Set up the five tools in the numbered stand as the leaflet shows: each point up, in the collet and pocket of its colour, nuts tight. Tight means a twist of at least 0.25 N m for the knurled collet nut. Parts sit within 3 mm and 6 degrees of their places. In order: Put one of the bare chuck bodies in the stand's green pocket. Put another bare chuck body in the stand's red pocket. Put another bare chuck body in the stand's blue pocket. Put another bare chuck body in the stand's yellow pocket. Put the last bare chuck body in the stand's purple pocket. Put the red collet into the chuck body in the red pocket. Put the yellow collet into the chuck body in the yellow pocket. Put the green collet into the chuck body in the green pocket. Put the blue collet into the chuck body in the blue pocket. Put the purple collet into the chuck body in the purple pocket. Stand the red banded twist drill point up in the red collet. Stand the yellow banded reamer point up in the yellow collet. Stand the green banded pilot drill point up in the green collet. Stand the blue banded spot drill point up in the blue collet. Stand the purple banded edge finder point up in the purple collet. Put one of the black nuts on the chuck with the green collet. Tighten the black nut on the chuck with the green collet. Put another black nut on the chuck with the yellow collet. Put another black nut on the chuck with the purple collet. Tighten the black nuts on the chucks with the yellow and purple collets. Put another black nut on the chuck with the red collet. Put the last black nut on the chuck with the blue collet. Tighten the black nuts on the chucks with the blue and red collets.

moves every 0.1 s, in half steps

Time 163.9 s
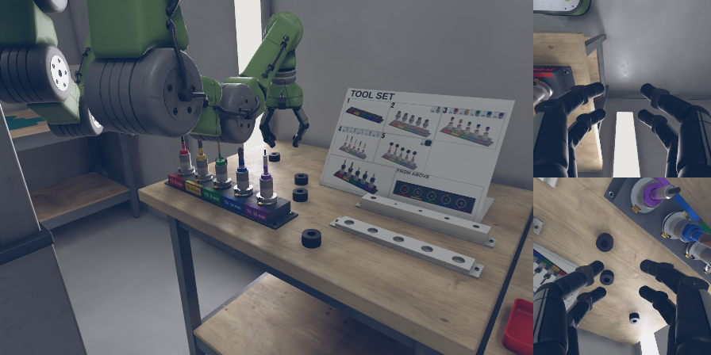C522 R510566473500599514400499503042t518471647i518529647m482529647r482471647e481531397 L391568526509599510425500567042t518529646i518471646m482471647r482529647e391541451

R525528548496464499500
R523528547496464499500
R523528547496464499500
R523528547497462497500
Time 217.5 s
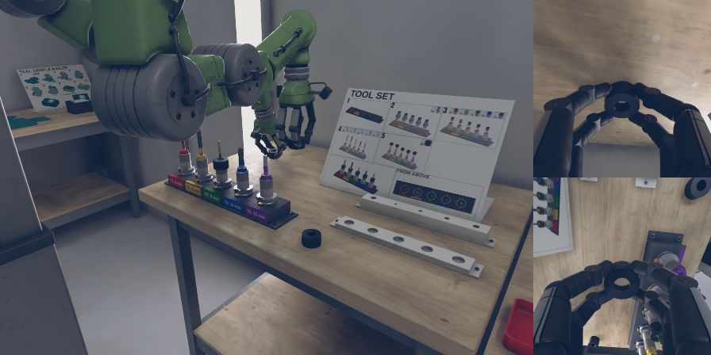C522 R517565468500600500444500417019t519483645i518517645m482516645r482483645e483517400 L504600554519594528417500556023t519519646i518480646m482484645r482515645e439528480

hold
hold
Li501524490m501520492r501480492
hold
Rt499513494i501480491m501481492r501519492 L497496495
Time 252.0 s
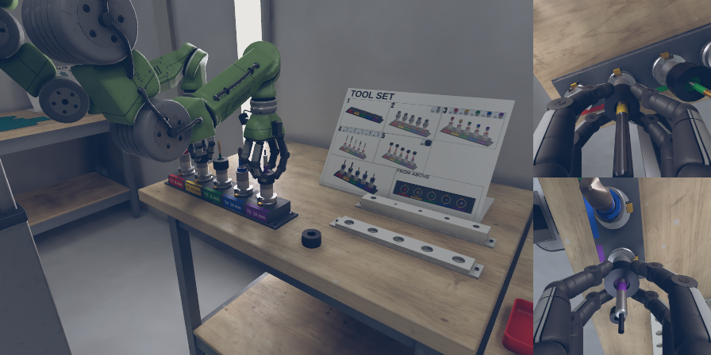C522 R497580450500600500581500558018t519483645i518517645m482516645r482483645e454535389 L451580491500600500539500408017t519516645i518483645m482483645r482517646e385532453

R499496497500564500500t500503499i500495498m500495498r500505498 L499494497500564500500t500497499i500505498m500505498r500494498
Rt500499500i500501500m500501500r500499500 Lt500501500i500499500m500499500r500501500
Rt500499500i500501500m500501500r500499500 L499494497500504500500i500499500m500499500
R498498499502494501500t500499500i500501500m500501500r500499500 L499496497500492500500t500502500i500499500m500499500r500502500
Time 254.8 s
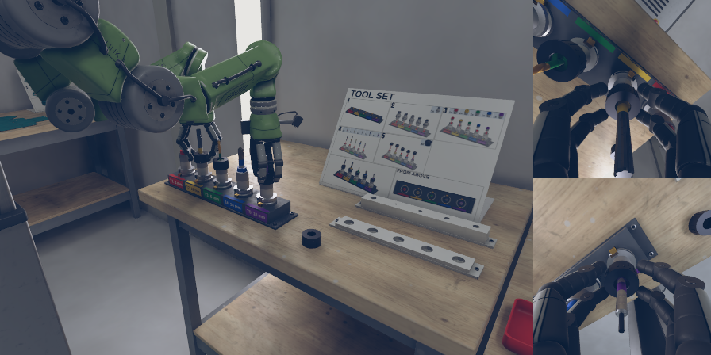C522 R497580450500600500534500406035t518475646i518525647m482525647r482475647e452523388 L451579491500600500400500497035t519526647i518475646m482475646r482525646e387537454

R498498499500390500500 L499498497500392500500
R498498499500390500500t500502500i500497500m500497500r500503500 L498500499500394500500
R498498499502390501500t500508500i500491500m500492500r500508500 L498500499500394500500
R498498499502398501500t500511500i500488500m500488500r500512500 L498498499500392500500t499497500i500502500m500502500r500498500
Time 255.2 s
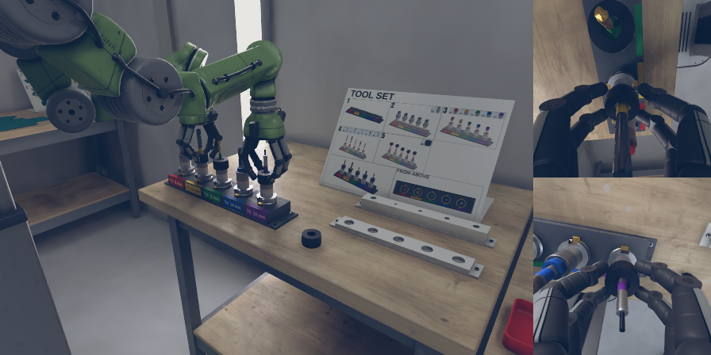C522 R497580450499600500591500459026t518479646i518521647m482521647r482479647e452520388 L451579491500600500431499427035t519526647i518475646m482475646r482525646e387538454

R499500497500436500500t500501500i500497499m500497499r500503499 L498498499501392498500t499492500i500508500m500507500r500493500
R499500497500476500500t500504498i500490496m500491496r500509496 L498498499501400498500t500488500i500511500m500511500r500489500
R498500499500496500500t500511495i500482492m500482492r500518492 L498498499500436500500t500495500i500504500m500505500r500495500
Rt500516493i500476489m500477490r500523490 Lt500498498i500504498m500506498r500495498
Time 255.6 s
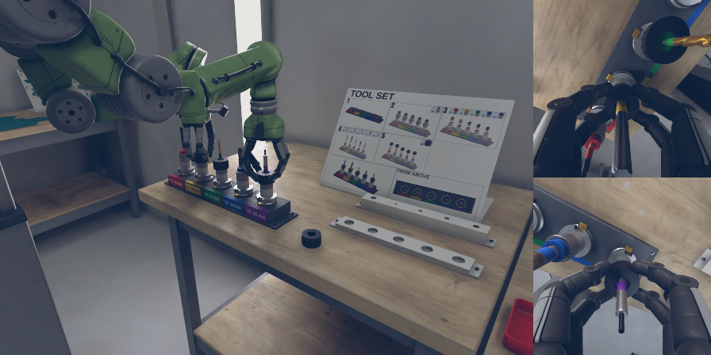C522 R497580450500600500597500477022t519481646i518519646m482517646r482482646e452519388 L451579491500600500482500402021t518518647i518481647m482480647r482520647e387538454

Ri500477490m500479491 Lt500492495i500513494m500515493r500486494
Lt500486493i500521490m500523489r500478490
R498496499 L499498497m500521490r500479491
Rt499513495 Li500519492m500520491
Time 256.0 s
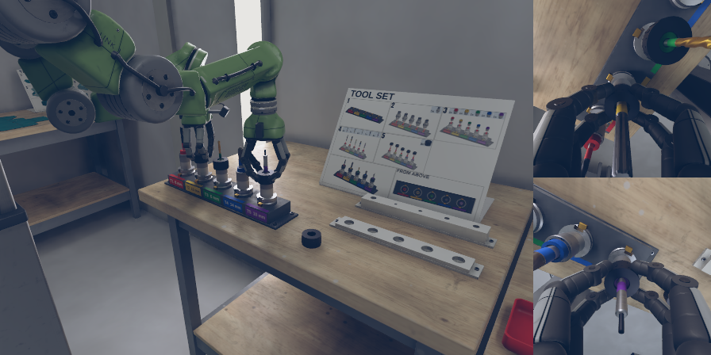C522 R497580450500600500597500477020t519482645i518518646m482517645r482482645e452519388 L451580491500600500482500402017t519516645i518484645m482482645r482518645e387538454

R498496499501524498500t499514495i500477490m500479491r500522491 L499496497500522500500i500519492m500521491r500479491
R498496499500568500500 L499496497500564500500
R498496499500602500500 L499496497501596498500
R498496499500614500500 L499496497501606498500
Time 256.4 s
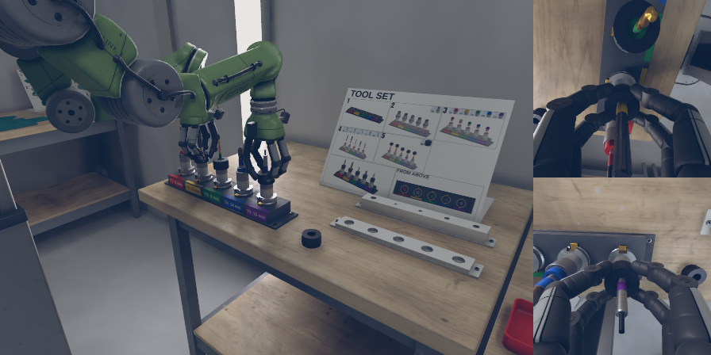C522 R497580450500600500572500431020t519482645i518518646m482516645r482483646e452521388 L451580491500600500437500422017t519516645i518484645m482482645r482518645e387538454

R498496499501614498500 L498498499500608500500
R499498497500614500500 L499496497500608500500
R500496500500614500500 L499496497500608500500
R500496500500614500500 L501498498500608500500
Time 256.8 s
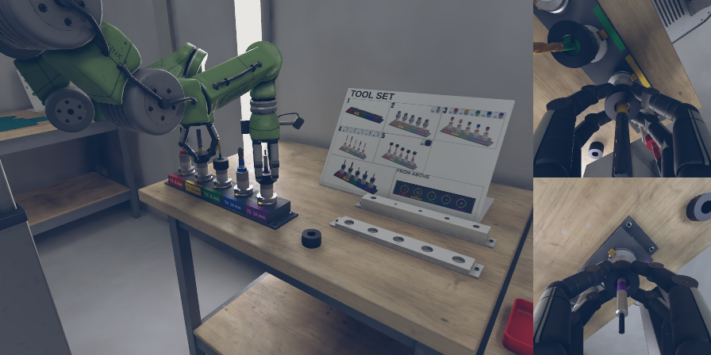C522 R497580450500600500498500400020t519482645i518518646m482516645r482483646e452524388 L451580491500600500401500489017t519516645i518484645m482483645r482518645e387537454

R499498497500614500500 L501496498500608500500
R499498497500614500500 L499496497501608498500e500502500
R499498497498614499500t499514494r501522490e501506503 L500498500501608498500
R499496497498614499500 L500496500500608500500e502500501
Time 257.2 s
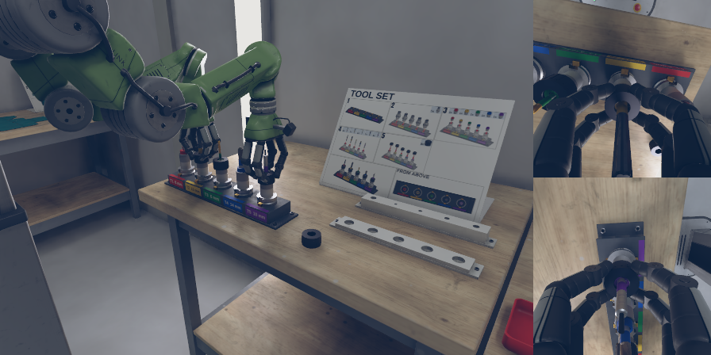C522 R497580450500600500424500435020t519482645i518518646m482516645r482483646e453526388 L451580491500600500422500563017t519516645i518484645m482483645r482518645e386537454

R501498498500614500500 L501496498500608500500
R501498498500614500500 L499496497500608500500
R499496497500614500500e501506503 L501498498500608500500
R499496497500614500500 L501498498500608500500i501519491m501521491r501478490e500498500
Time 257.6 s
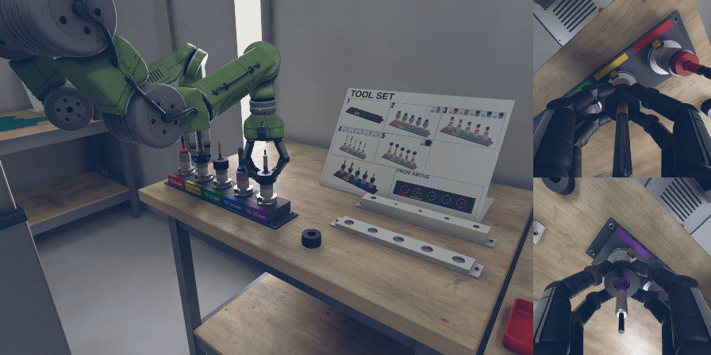C522 R497580450500600500401500512020t519482645i518518646m482516645r482483646e453529388 L451580491500600500490500599017t519516645i518484645m482483645r482518645e386536454

R499498497500614500500e501508503 L499496497500608500500
R499498497500614500500 L499496497500608500500e498500499
R499498497499614502500 L501498498501608498500
R499496497500614500500 L499496497501608498500
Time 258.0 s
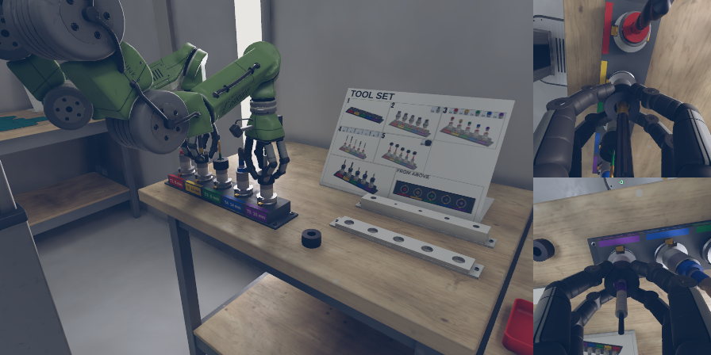C522 R497580450500600500441500581018t519483645i518517646m482516645r482483645e453531389 L451580491500600500564500577017t519516645i518484645m482483645r482518645e386536454

R499496497500614500500 L499498497500606500500
R499496497502616501500 L499498497500608500500
R499498497502592501500 L499496496500608500500
R499498497500550500500 L499496496500608500500
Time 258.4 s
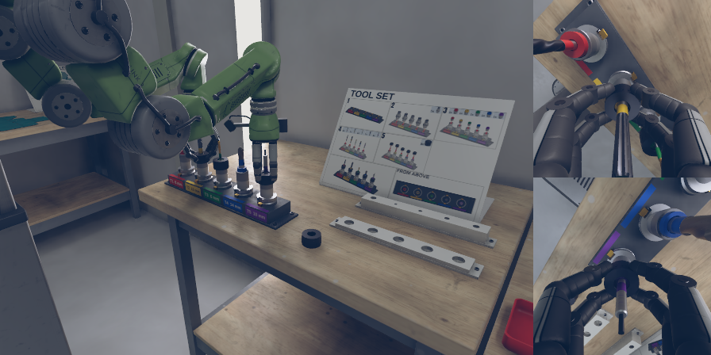C522 R497580450500600500505500600018t519482645i518516645m482516645r482484645e453533389 L451580491500600500600500510017t519516645i518484645m482483645r482518645e386534454

L501498498500608500500
L499498497500608500500t499488495i501519492m501521491r501478490
Ri501480491m501479491r501520491e502498501 L499496497500606500500i501519492m501521491r501478490e500500500
L499496497500606500500i501519492m501521491r501478490
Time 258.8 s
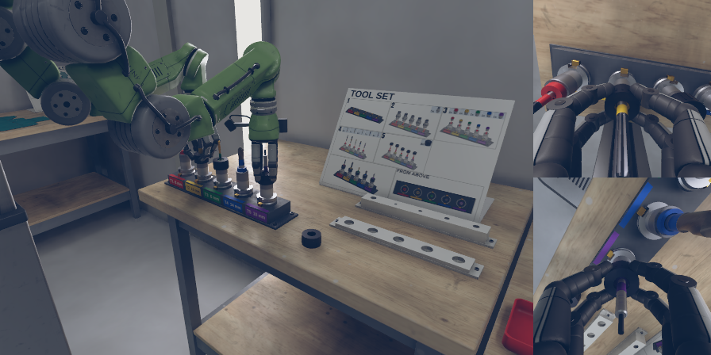C522 R497580450500600500506500600019t519482645i518516645m482516645r482484645e453533389 L451580491500600500577500437017t519516645i518484645m482483645r482518645e386533454

L499498497500608500500i501520492m501521491r501478490
L499498497498608499500i501520492m501521491r501478490
Ri501480491m501479491r501520491 L499496497498584499500t500494498i501510496m501511496r501489496
Ri501480491m501479491r501520491 L499496497500542500500t500501500i500501500m500501500r500500501
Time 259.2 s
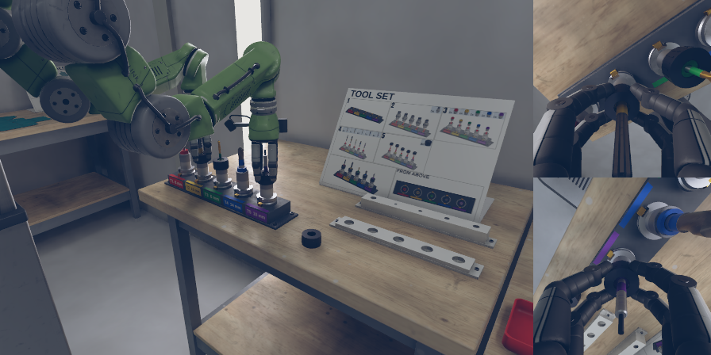C522 R497580450500600500506500600019t519482645i518516645m482516645r482484645e453533389 L451580491500600500522500402018t519516645i518483645m482482646r482518645e386532454

Rt499515494i501480491m501479491r501520491 Li500499500m500499500r500501500
Ri501480491m501479491r501520491 Lt500502500i500499500m500499500r500501500
Rt499515493i501479491m501479491r501520491 L499498497501476498500i500499499m500499499r500501499
Ri501479491m501479491r501520491 L499498497501432498500t500503500i500498500m500498500r500502500
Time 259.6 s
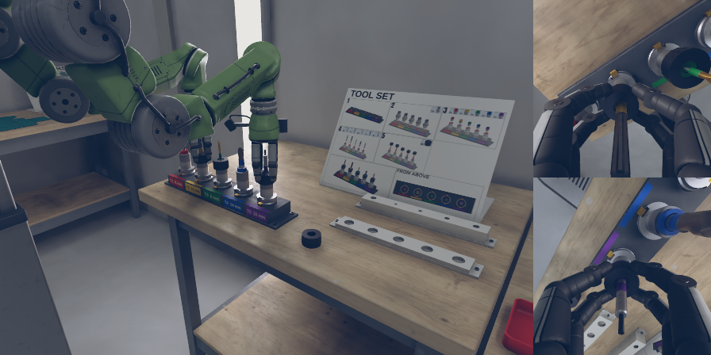C522 R497580450500600500506500600019t518482645i518516645m482517645r482484645e453533389 L451580491500600500532500405022t519519645i518481645m482479646r482520646e385532453

Ri501480491m501479491r501520491 L498498499500400500500t500503500i500497500m500498500r500503500
Ri501480491m501479491r501520491 L498500499500388500500m500499500r500503500
Ri501480491m501479491r501520491 L497500497500388500500m500499499r500502500
L499498497500388500500t500501500i500498500m500499500
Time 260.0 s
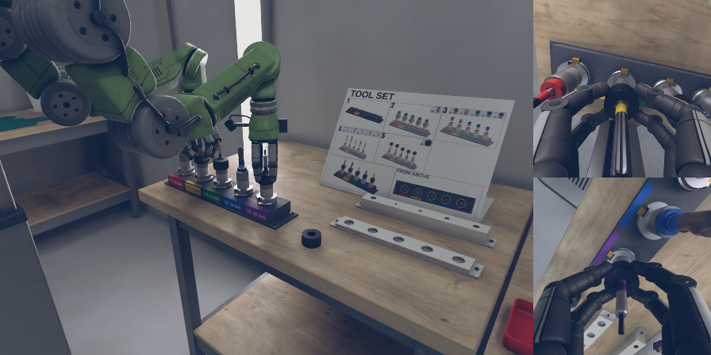C522 R497580450500600500506500600019t518482645i518516645m482517645r482484645e453533389 L451580491500600500591500458028t519522645i518478646m482477646r482523646e386534454

L499498497500388500500t500502500r500501500
L498500499500388500500
L498500499500388500500
L498498499500388500500t500501501
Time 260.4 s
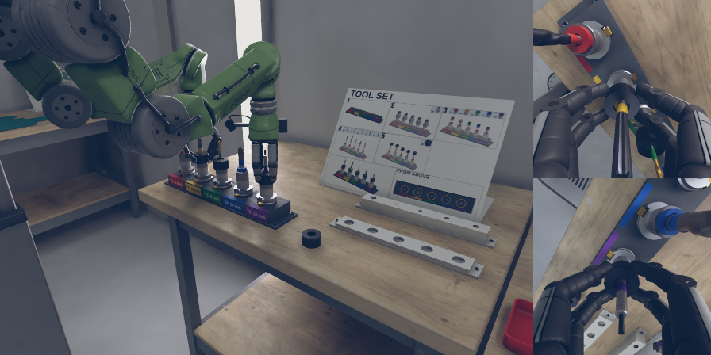C522 R497580450500600500506500600019t518482645i518516645m482517645r482484645e453533389 L451580491500600500593500538031t519523645i518477646m482476646r482524646e386535454

L499498497500388500500t499501501i500499501m500499500r500501501
L499500497500388500500t499501501i500498501
L498498499500386500500t500501501r500501501
L498498499500388500500r500501500
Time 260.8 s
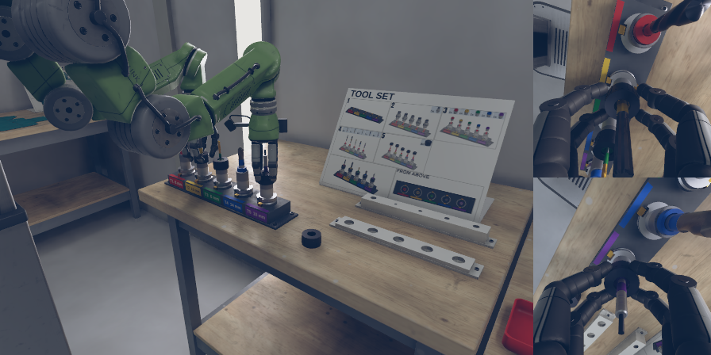C522 R497580450500600500506500600019t518482645i518516645m482517645r482484645e453533389 L451580491500600500535500594034t518525647i518475646m482475646r482525647e386536454

L498498499500388500500t500501500
L499500497500388500500
L499500497500388500500
L499498497500388500500
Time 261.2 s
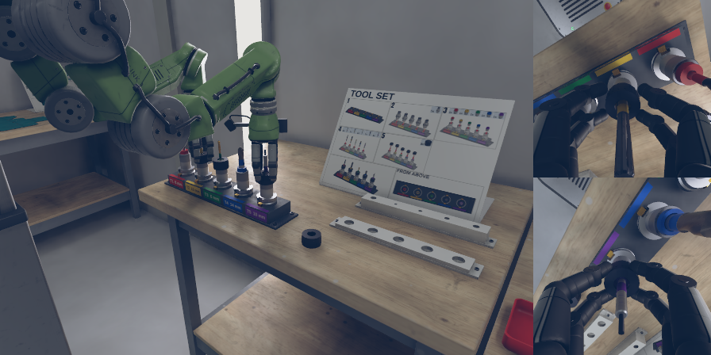C522 R497580450500600500506500600019t518482645i518516645m482517645r482484645e453533389 L451580491500600500456500590035t518526647i518475647m482475646r482525646e386537454

L498498499498388499500
L498498499500388500500
L498498499500388500500
L499500497500388500500
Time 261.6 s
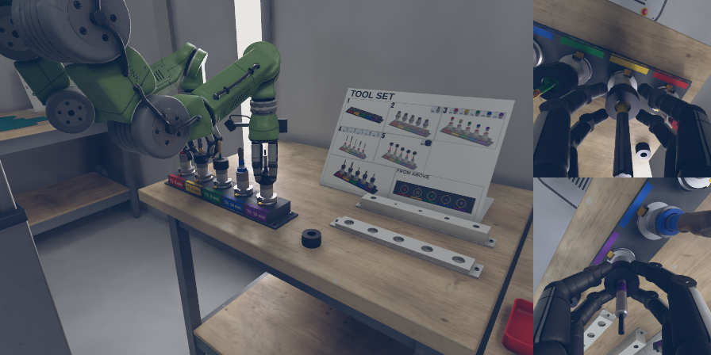C522 R497580450500600500506500600019t518482645i518516645m482517645r482484645e453533389 L451580491500600500404500529035t518526647i518475647m482475646r482525646e387538454

L499498497500386500500
L498498499500388500500
L498500499500388500500t500495500i500505500m500504500r500495500
L498498499500388500500t500489500i500511500m500510500r500489500
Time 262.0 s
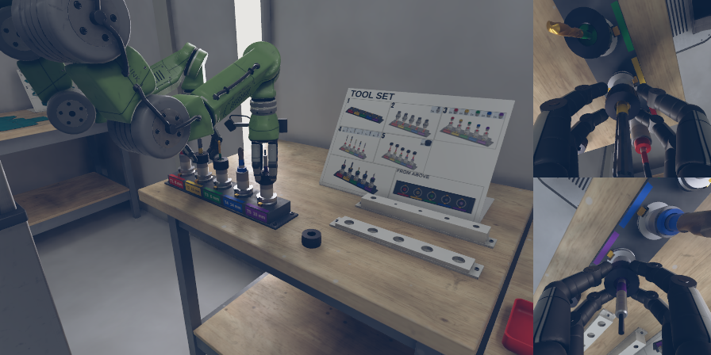C522 R497580450500600500506500600019t518482645i518516645m482517645r482484645e453533389 L451580491500600500414500449030t518523647i518477647m482477646r482523646e387538454

L499498497500412500500t500488500i500512500m500511500r500488500
L499500497501456498500t500498499i500503499m500503499r500497499
Lt500494496i500510495m500511495r500489495
L499500497500500500500t500487493i500520490m500520490r500480490
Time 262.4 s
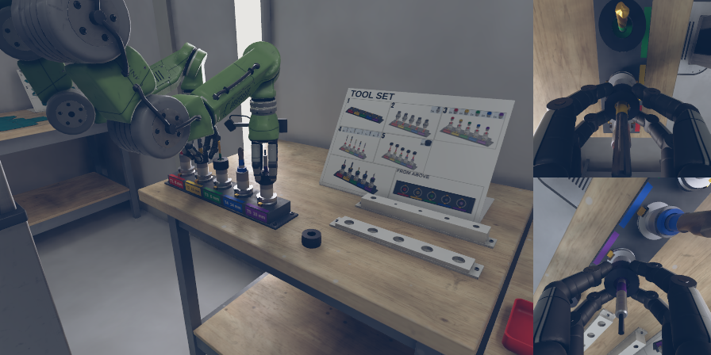C522 R497580450500600500506500600019t518482645i518516645m482517645r482484645e453533389 L451580491500600500433500426019t518518646i518483646m482481646r482518646e387539454

Lt500484493i500523489m500524489r500477489
Lt500486494m500522490
L499496497500524500500t500492497i500514495m500514495r500485495
L499496497500564500500
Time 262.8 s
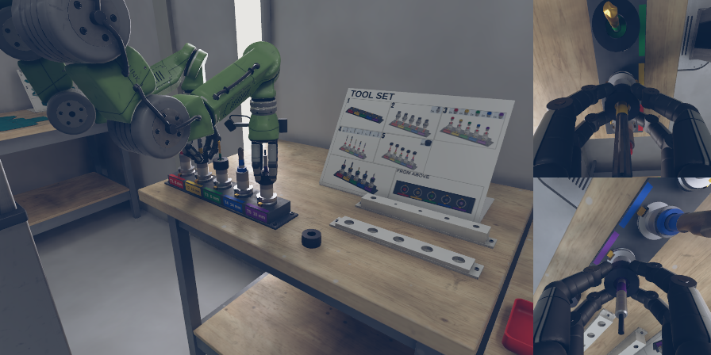C522 R497580450500600500506500600019t518482645i518516645m482517645r482484645e453533389 L451580491500600500424500435017t519516645i518483645m482482645r482518646e387539454

L499496497500594500500r500485494
L499496497501606498500i500516494m500515494r500483493
L499496497501608498500t499490496i500518492m500518493r500481492
L499496497500606500500t499488495i500521491m500520492r500478491
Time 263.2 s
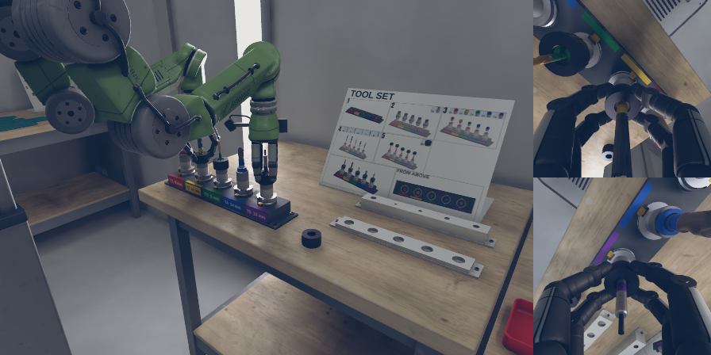C522 R497580450500600500506500600019t518482645i518516645m482517645r482484645e453533389 L451580491500600500400500506017t519517645i518483645m482483645r482518646e386538454

L501496498500606500500t499487494i500522490m500521490r500477489
L501496498500606500500
L499496497500608500500i500521490m500521491
L499496497500608500500r500477490
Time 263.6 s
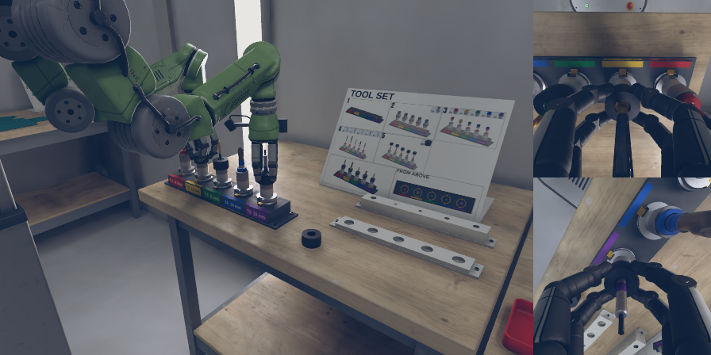C522 R497580450500600500506500600019t518482645i518516645m482517645r482484645e453533389 L451580491500600500433500574017t519517645i518484645m482483645r482518645e387537454

L501496498500606500500
L501496498501606498500
L499496497501606498500
L498496499500608500500
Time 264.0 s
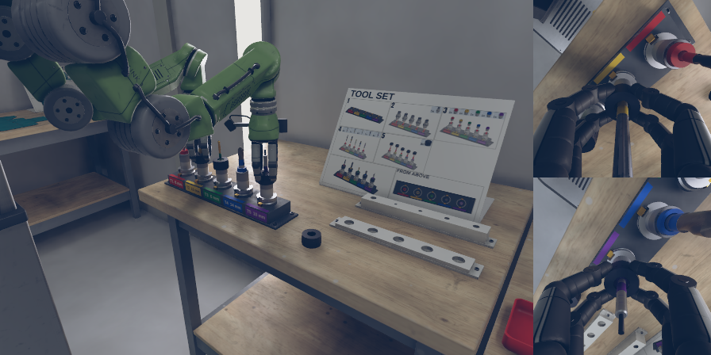C522 R497580450500600500506500600019t518482645i518516645m482517645r482484645e453533389 L451580491500600500505500600017t519517645i518484645m482483645r482518645e386536454

L500496500500608500500
Re501498503 L501496498500606500500e502500501
L499496497500606500500
L499496497501606498500
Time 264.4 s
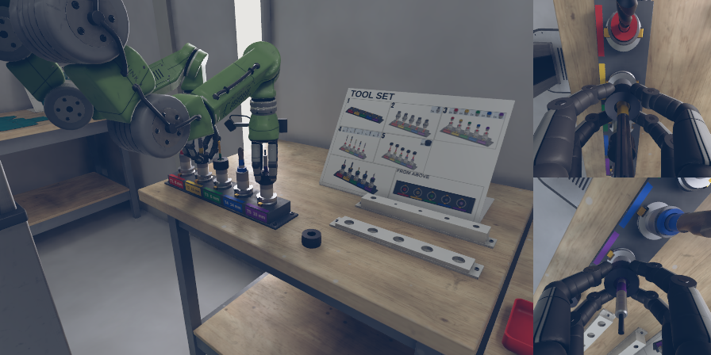C522 R497580450500600500506500600019t518482645i518516645m482517645r482484645e453533389 L451580491500600500574501568017t519516645i518484645m482483645r482518645e386536454

L499496497501606498500
L499496497500608500500
L499496497500608500500
L501496498500606500500
